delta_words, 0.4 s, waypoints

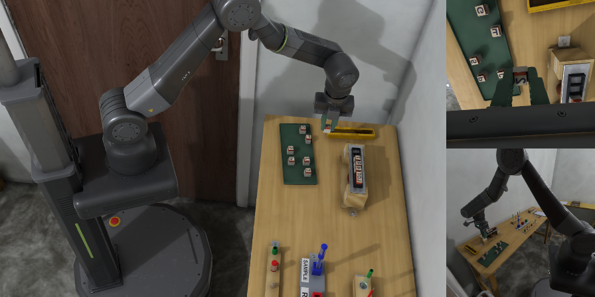R 314 1136 984, -1 100 0, 99 1 -13, 19. Base. Camera 1274, 0 78 62, 100 1 0

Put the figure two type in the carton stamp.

R right 72 down 2 near 62 tipaway 0 close 19 B500500500
